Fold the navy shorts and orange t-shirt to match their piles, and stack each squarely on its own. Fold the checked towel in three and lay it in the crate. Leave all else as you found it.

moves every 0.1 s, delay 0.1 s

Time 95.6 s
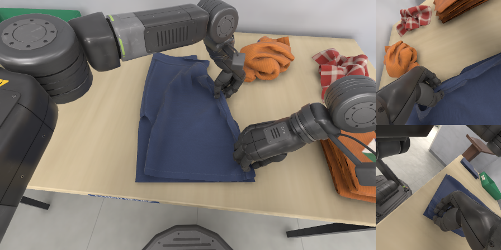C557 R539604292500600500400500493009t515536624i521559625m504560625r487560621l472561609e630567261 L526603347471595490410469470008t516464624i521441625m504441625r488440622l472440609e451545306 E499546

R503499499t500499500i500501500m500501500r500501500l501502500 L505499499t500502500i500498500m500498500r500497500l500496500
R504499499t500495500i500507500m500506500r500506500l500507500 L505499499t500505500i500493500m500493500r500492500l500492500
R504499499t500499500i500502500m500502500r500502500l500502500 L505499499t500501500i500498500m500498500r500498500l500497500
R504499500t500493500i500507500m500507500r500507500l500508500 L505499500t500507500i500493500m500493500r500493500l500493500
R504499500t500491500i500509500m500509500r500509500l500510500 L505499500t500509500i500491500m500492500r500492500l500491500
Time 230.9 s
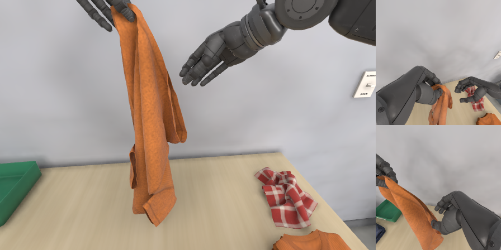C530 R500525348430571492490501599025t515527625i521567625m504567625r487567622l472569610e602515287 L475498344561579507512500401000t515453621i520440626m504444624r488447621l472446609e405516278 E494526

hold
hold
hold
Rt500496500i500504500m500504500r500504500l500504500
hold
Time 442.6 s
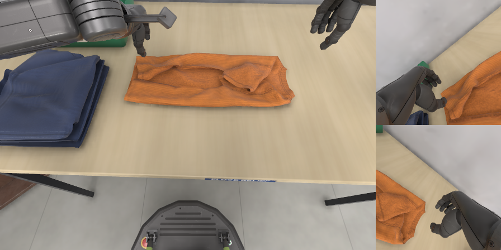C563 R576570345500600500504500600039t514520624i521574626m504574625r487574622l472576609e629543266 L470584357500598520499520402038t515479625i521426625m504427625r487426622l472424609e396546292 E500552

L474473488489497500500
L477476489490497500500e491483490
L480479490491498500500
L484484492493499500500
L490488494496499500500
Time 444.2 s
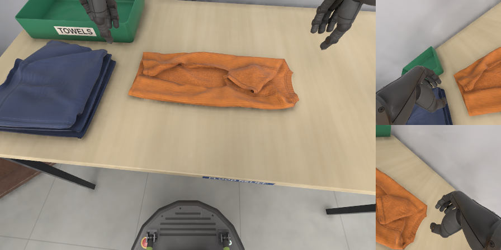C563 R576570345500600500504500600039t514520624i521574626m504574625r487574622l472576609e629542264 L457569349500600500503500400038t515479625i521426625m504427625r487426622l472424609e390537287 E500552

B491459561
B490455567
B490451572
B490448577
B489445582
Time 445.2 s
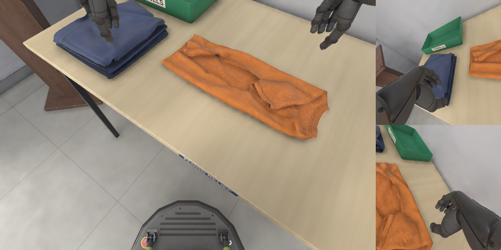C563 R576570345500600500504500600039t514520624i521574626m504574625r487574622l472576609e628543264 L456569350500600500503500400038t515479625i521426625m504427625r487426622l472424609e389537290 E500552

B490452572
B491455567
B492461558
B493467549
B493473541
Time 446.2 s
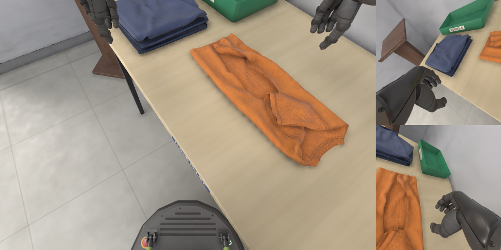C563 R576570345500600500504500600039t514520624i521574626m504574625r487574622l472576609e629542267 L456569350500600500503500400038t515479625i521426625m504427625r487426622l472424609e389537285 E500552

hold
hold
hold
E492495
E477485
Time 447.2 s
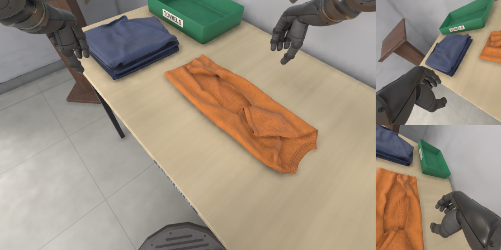C557 R559571353500600500490500599039t514520624i521574626m504574625r487574622l472576609e623544283 L440571340500600500517500402038t515479625i521426625m504427625r487426622l472424609e383538267 E492546

hold
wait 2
R498499500 L500500499
R494502504500498500500 L504501502500500499500
R488506510500495500500 L510503505500500498500i500501500
R480511518499493500500 L516506509501500497500
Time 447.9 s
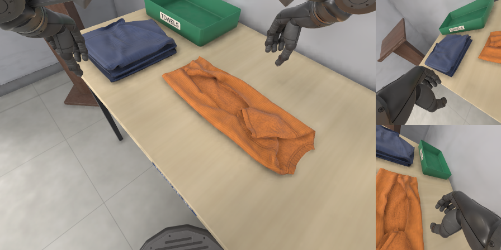C557 R557572355500600500487500599039t514520624i521574626m504574625r487574622l472576609e623544284 L441572341501600500518500402038t515479625i521426625m504427625r487426622l472424609e383539267 E491546

R474515523499491500500 L521508512501499497500
R472516525499489501500 L523509513501499497500
R472516525499489501500i500499500m500499500 L523508513501500496500t500499500m500501500r500501500
R472515525499490501500 L523508512501500496500
R472515524499490500500t501501500 L522508512501499496500
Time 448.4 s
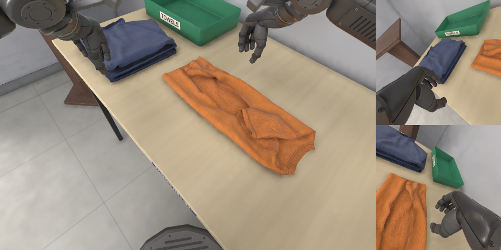C557 R543581367499600497470502595039t514520624i521574626m504574625r487574622l472576609e613547295 L452576347507600501519500402037t515479625i521427625m504427625r487427622l472424609e389541274 E491546

R472515525500490500500e473504521 L522509513501499497500e516503514
R472516525500490501500r500499500l500499500 L522508513501500496500i500501500l500501500e515503513
R472515525499490501500 L523508512501500496500
R472516525499490501500 L523509512501499496500t500499500r500501500
R471515525500489501500 L523508513502499496500
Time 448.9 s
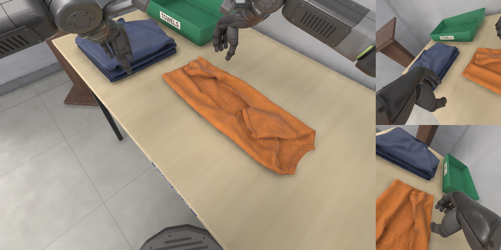C557 R529589381499600494452505588038t515521624i521573626m504573625r487573622l472575609e598550306 L464581355513599502520499402036t515479625i521428625m504428625r487427622l472425609e397543282 E491546

R473516524500490500500 L522508513
R475514522500491500500 L520507511501500497500
R478511520500492501500i500499500 L518506509501500497500i500501500m500501500l501501500
R484508514500494501500m500499500 L513504507501500497500
R488506509500496500500 L510503504
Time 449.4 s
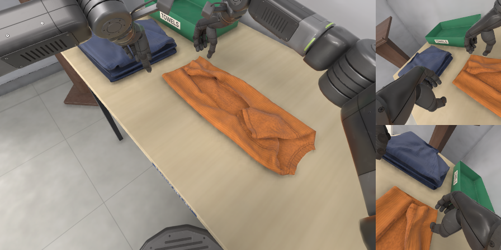C557 R516597393499600493438505578037t515521624i521573626m504573625r487573622l472575609e578554314 L475585361519598504520500402035t515478625i521429625m504428625r487428622l472426609e406547288 E491546

R494502504 L505501502
R498499501500499500500
R501498499
hold
R500499499
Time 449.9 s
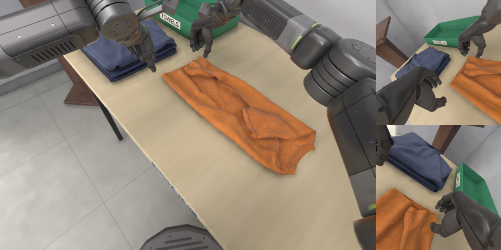C557 R514599395499600492436505576037t515521624i521572626m504572625r487573622l472575609e572555315 L477586362520598504520500402034t515478625i521429625m504429625r487428622l473426609e408548289 E491546

R499502500500500499500
R498506501
R498508502500500498500
R498507502499500498500
R498507501499500498500
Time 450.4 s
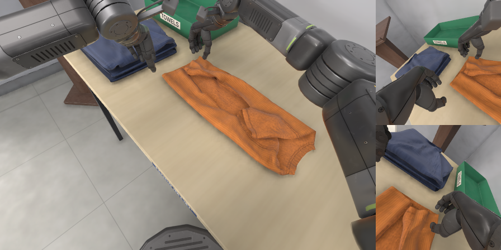C557 R513602396501600492436507576037t515521624i521572626m504572625r487573622l472575609e570556315 L477586362520598504520500402034t515478625i521429625m504429625r487428622l473426609e408548289 E491546

R499508500
R499509499500500499500
R500508499
R500508499
R501507499
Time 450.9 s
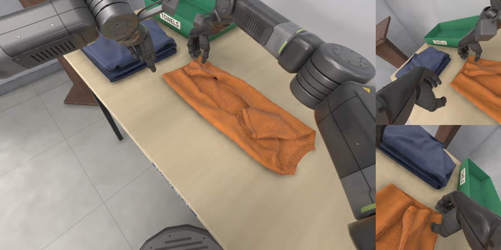C557 R513606396503600491436509576037t515521624i521572626m504572625r487573622l472575609e567558316 L477586362520598504520500402034t515478625i521429625m504429625r487428622l473426609e408548289 E491546

R500504498
hold
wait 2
R501500498t500501500i500498500r500496500l500496500
Rt500506499i500495499m500498499r500493500l500493500
Rt501516497i499491498m500495499
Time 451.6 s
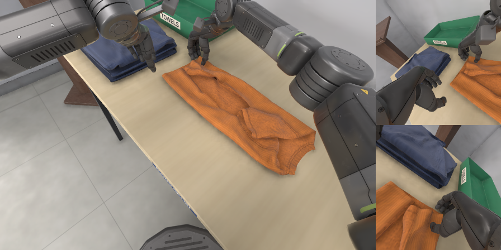C557 R513608396503600491436508576036t515521624i521572626m504572625r487573622l472575609e567559316 L477586363520598504520500402034t515478625i521429625m504429625r487428622l473426609e408548289 E491546

R501500497t501518496i499490498m500494499r500495500l501495500
R501499497t502523493i499488497m500493499
Rt502521492i500487496m500492498r500496500l500496500
R501498498t502516494i500489497m500492499r500496500l500496500e499496500
Rt501509497m500494499r500495500l500495500
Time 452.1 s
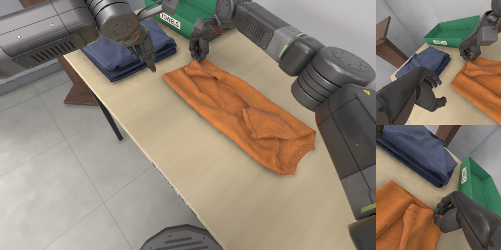C557 R513609396503600491436509576000t517546618i520557622m504564623r487565622l473567609e568559315 L477586362520598504520500402034t515478625i521429625m504429625r487428622l473426609e408548289 E491546

R501497498t501508497i500491497m500495499r500495500l500495500
R500498497t501509496i500489496m500496499r500495500l500495500
Ri499489497m500496500r500496500l500496500
R501499498t501509496i499488497r500497500l500497500
Rt502511496i499487496m500497500r500497500l500497500
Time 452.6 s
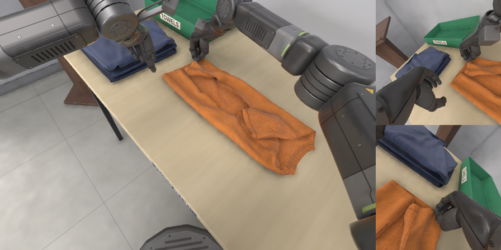C557 R514608395503600491436509576000t516549618i521556623m504556622r487557622l472559609e569558315 L477586363520598504520500402034t515478625i521429625m504429625r487428622l473426609e408548289 E491546

R501498498t502512495i500486495m500497499r500497500l500497500
R501498497t502513494i499486494m500496499r500497500l500497500
Rt502514493i499485494m501496499r500497500l500497500
Ri498485494
hold
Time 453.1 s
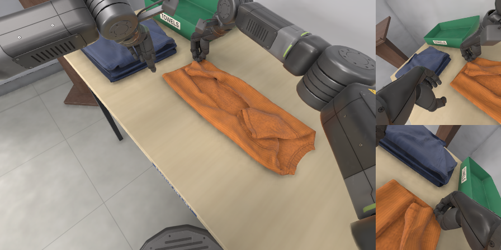C557 R514608395503600491436509576000t516550619i521556624m504553623r487553622l472555609e570558315 L477586363520598504520500402034t515478625i521429625m504429625r487428622l473426609e408548289 E491546

Rt499491506i499498501m499500503r500495500l500495500
Ri500497501
Rt499493505i500495500m499498502
Rt500500502i500493499m500495500
Rt500504500i500493498m500494499
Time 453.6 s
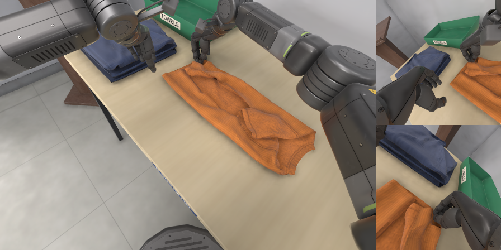C557 R514608395503600491436509576000t514542624i521553626m504552626r487548622l472549609e570558315 L477586363520598504520500402034t515478625i521429625m504429625r487428622l473426609e408548289 E491546

Rt501505500m500496500
Rt502512495i499492497m501497498
Rt503524489i498487494m501494496
R500499498500500501500t504535483i497480491m501490495 L501500500500499500500
R500498499499500503500 L503501503499498501500i500499500
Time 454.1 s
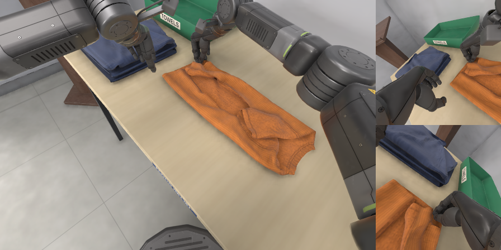C557 R514608395502600491436509576000t514547624i522551626m503548625r487547622l472549609e570558315 L477587363520598504521500402034t515478625i521429625m504429625r487428622l473426609e409548289 E491546

R501496499498499505500 L506504507498497502500
R502495499498499508500t505528486 L509507510497497503500
R502495499498499509500 L511510512497496504500e526498511
R502495499497499509500i497479490 L511511512497496504500m500499500l500499500
R501495499497499509500 L510510510498496504500r500499500
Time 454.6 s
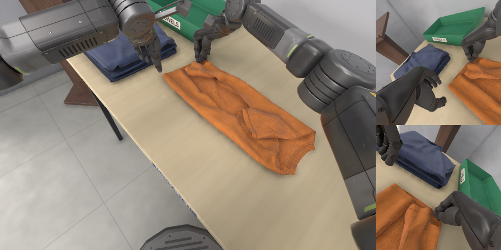C557 R514607395491599487434504575000t513549623i522552626m502547625r487547622l472549609e571560315 L481591368515599501526497404034t515478625i521428625m504429625r487428622l473426609e416548293 E491546

R500497498498500506500 L505507505498497503500
L501502501
hold
hold
hold
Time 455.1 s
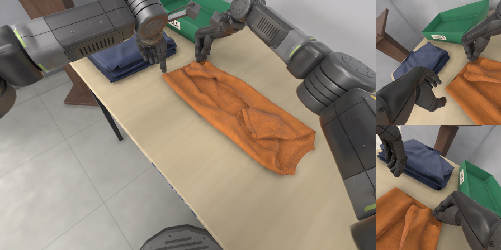C557 R514606395484598485434501575000t513550623i522550626m502547625r487547622l472549609e571561315 L483593370512599498529495405035t515478625i521428625m504428625r487427622l473425609e423548295 E491546

hold
R499496498502501497500t505525487i497482491m503492495
R498493498504501495500t504515493i497488495m502495497r500501500l500501500
R498491498504501495500t502496499i499500498m501504499r500507500l501506500
R498492498504501496500t501495501i500498499m499502500r500503500l500503500
R498492499504501496500t501490501i500503500m500507501r500507500l500507500
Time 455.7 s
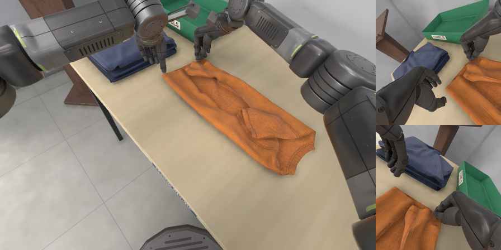C557 R514605395489599489435502576000t514548623i521553626m504548625r487549622l472550609e573560314 L483593370512599499529495405035t515478625i521428625m504428625r487427622l473425609e423548295 E491546

R499493499503501496500t501493502i499500500m500505501r500503500l500503500
R499493499503501496500t501488501i500508500m500507500r500508500l500507500
R498492499503500497500t500497500i500500499m500502499r500501500l500502500
R498492499503500498500t500493500i500505499m500506500r500506500l500506500
R499493499503500498500t500490500i500508499m500511500r500508500l500507500
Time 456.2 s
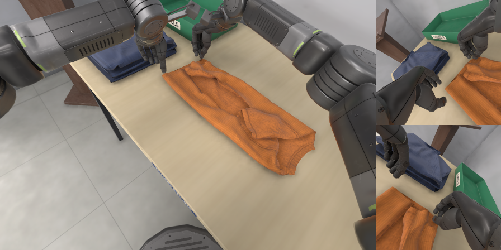C557 R513601395496600495436501577004t515538624i521558626m504555625r487557622l472558609e574557314 L483593370512599499529495405035t515478625i521428625m504428625r487427622l473425609e423548295 E491546

Rt500485500i500514500m500512500r501514500l500514500
R499497499t500485500i500515500m500515500r501510500
Rr500510500l501510500
Rl500507500
Ri500501500l500504500
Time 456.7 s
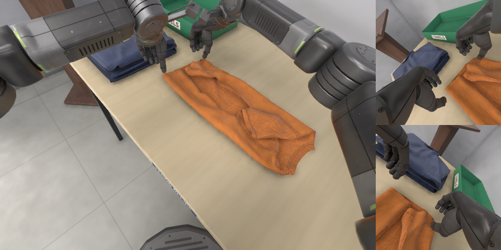C557 R513600395497600497436500577037t515521624i521573625m504572625r488571622l472573609e575556314 L483593370512599499529495405035t515478625i521428625m504428625r487427622l473425609e423548295 E491546

R500499498r500502500l500502500
R499500496t500499500i500501500m500501500l500501500
R499502494501501499500t500498500i500502500m500502500r500502500l500502500
R498503493
R498503494500501499500t500497500i500502500m500502500r500503500l500503500
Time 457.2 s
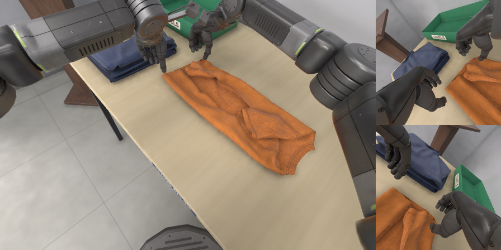C557 R513600394498600498436500577042t515519624i521575625m504575625r487575622l472577610e576556314 L483593370512599499529495405035t515478625i521428625m504428625r487427622l473425609e423548295 E491546

R498504495499502499500
R499505495i500502500m500502500r500502500l500502500
R499505496500501499500
R500505498
R499505498
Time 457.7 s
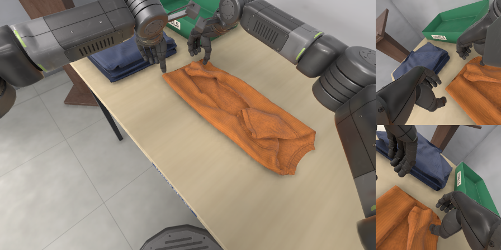C557 R513603392499600497438502579047t515516624i521578625m504578625r487578622l472580610e577558314 L483593370512599499529495405035t515478625i521428625m504428625r487427622l473425609e423548295 E491546

R499505499
R499505499
R500506499
R500506498
R500504499
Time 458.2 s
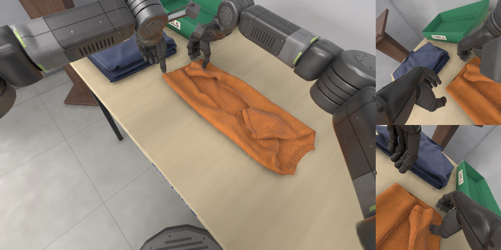C557 R513607392499600497438502579047t515516624i521578625m504578625r487578622l472580610e577560314 L483593370512599499529495405035t515478625i521428625m504428625r487427622l473425609e423548295 E491546

R499502499
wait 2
Rt501499500
Rt501502500i500498500m500498500r500498500l500499500
R500499498t501505500m500499500r500494500l500494500
Rt500502500m500498500r500498500l500499500
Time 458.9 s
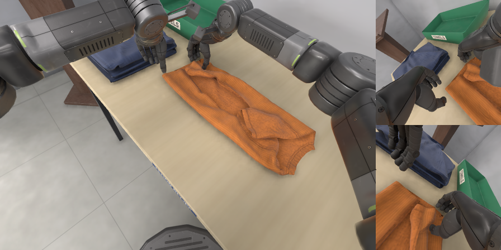C557 R513609393499600497438502579048t515516624i521578625m504578625r487578622l472580610e577560314 L483593370512599499529495405035t515478625i521428625m504428625r487427622l473425609e423548295 E491546

Rt500504500i500499500r500495500l500495500
Rt500499500r500502500l500502500
R500499499t500501500r500498500l500497500
Rt500506499i500497500m500498500r500497500l500497500
R500499498t501513498i500494499m500497499
Rt501518497i500491499m501495499
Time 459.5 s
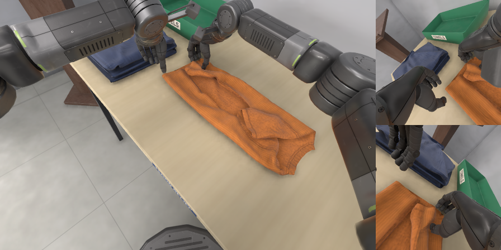C557 R513609392500600497438502579042t515519624i521576625m504576625r487573622l472575610e577560314 L483593370512599499529495405035t515478625i521428625m504428625r487427622l473425609e423548295 E491546

Rt502522494i500488498m501493498r500498500l500497500
R500498499t501515496m500493499r500497500l500496500
R500498498t501510497i500492499m500494500r500495500l500495500
R501498498t500501501i500497500r500495500l500495500
Rt500500501i500498500m500496500r500495500l500495500
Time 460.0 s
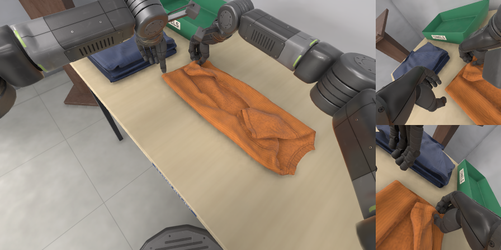C557 R513609392499600497438502579007t517543619i521562623m504567624r487568622l472570610e577560313 L483593370512599499529495405035t515478625i521428625m504428625r487427622l473425609e423548295 E491546

R500499498t499498502r500495500l501495500
Rm500497500r500496500
R500499498r500497500l500497500
Rt500502499i500498500m500498500r500497500l500498500
R500498498t501507498i500495500m500497500l500498500
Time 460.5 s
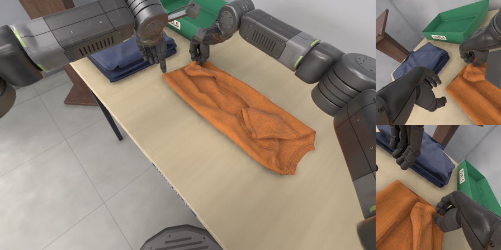C557 R513609392499600498438502579005t516542621i521560623m504563624r487561622l473563610e578560313 L483593370512599499529495405035t515478625i521428625m504428625r487427622l473425609e423548295 E491546

R500498498t501510496i499493499m500496499
R501498498t502516493i499490497m500494498r500499500l500498500
Ri499489496m500494498r500498500l500497500
R500499498t502516493i500488496
Rt502517492i500487495m500495499r500498500
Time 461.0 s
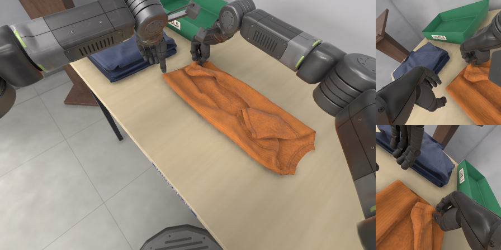C557 R514608391499600498438502579000t516545620i520559624m504558623r487559622l472560610e579560313 L483593370512599499529495405035t515478625i521428625m504428625r487427622l473425609e423548295 E491546

R500499498r500498500l500498500
R501499498t502517491i499485494m500494498r500497500
Rt502518491l500498500
hold
hold
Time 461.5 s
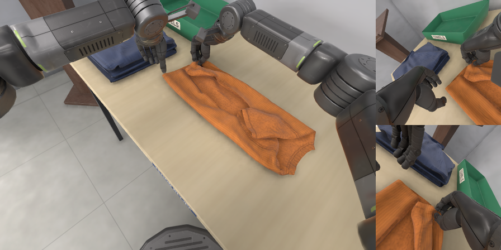C557 R514608391499600498438502579000t517547620i521559625m504555623r487554622l472557610e579560313 L483593370512599499529495405035t515478625i521428625m504428625r487427622l473425609e423548295 E491546

Ri499484494m501495498r500499500l500499500
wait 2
Rt501519491
R500498499499500501500i498484494m500495498 L501500500500499500500t500503500i500498500m500498500r500498500l500498500
R500496499498500504500r500499500l500499500 L503502501501498501500
R500494500497498508500i498483494 L505506502501498502500t500505500i500496500m500496500r500496500l500496500
R502493500495497511500i498482493m501494498 L507509504502497503500t500503500
R502493501494497513500t502519490r500499500l500499500 L508511505501496503500t500503500i500497500
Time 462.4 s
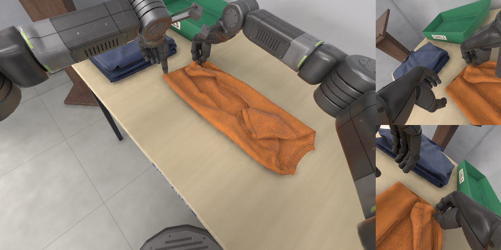C557 R514607391494600495437500578000t517547621i522559625m504555624r487553622l472555610e580561313 L484595371510599499531496405040t515481625i521426625m504426625r487425622l473423609e425548296 E491546

R502494501494497514500e497506499 L509512505500495503500t500501500m500499500r500499500l500499500
R502496500495497513500 L507512505500495503500t500501500m500499500r500499500l500499500
R502496499496498511500 L506511504500497502500
R500497499497499509500 L505508503499498502500
R500498499498499507500 L503505502500498501500
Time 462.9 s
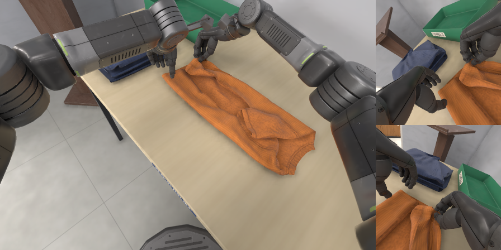C557 R514605391472595484434493575000t517547621i522559625m505554624r487552622l472554610e579565312 L488601374505600500538498408045t515483625i521423625m504423625r487423622l473421609e434551298 E491546

R500498499499499504500 L501503500
L500501499500499500500
Ri498482493
L500498499500500500500
Rt502520489
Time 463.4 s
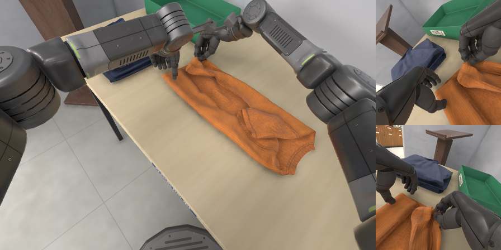C557 R514605392466592482434490574000t517547621i521559625m505554624r487552622l472554610e578566312 L489603375504600500541498409045t515483625i521423625m504423625r487422622l473421609e437552298 E491546

Rm500494497r500499500l500499500 L499499499
L499500499
L499503499
L499505499
L499505498
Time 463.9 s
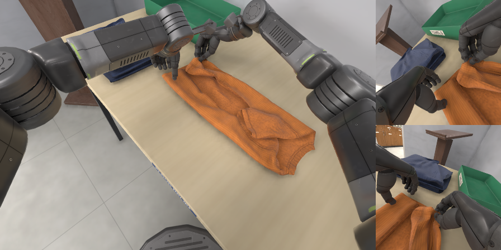C557 R514605392466592482434490574000t516547621i520558626m504554624r487551622l472553610e578566312 L489604375504600500540498409045t515483625i521423625m504423625r487422622l473421609e438552298 E491546

L499505498
L499505499
L499505499
L499504499
L499503499
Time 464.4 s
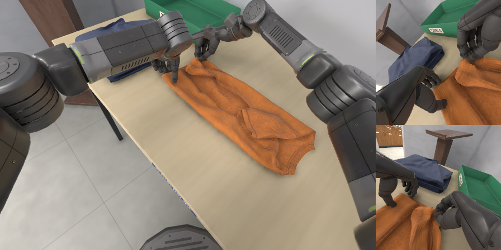C557 R514605392466592482434490574000t516547621i520559626m504554624r487551622l472553610e578566312 L489608375504600500540498409045t515483625i521423625m504423625r487422622l473421609e438554298 E491546

hold
L499502498
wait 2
L499502499
Lt500497500i500501500r500505500l500505500
L500502498t500493499i500504499m500502499r500506500l500506500
Lt500495500i500504500m500504500r500504500l500503500
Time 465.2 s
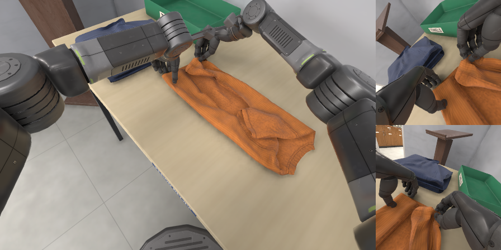C557 R514605392466592482434490574000t516547621i520559626m504554624r487551622l472553610e578566312 L489608375504600500540498409046t515484624i521423625m504423625r487423622l473421609e438555299 E491546

L499502498t501492499i500504500m500502500r500503500l500503500
Lt502482497i500508499m500504500r500502500
Lt503474493i500512497m500506498r500503500l500503500
Lt502478494i500511497m500507498r500503500l500503500
L499501498t501488497i500507499m500506499r500505500l500505500
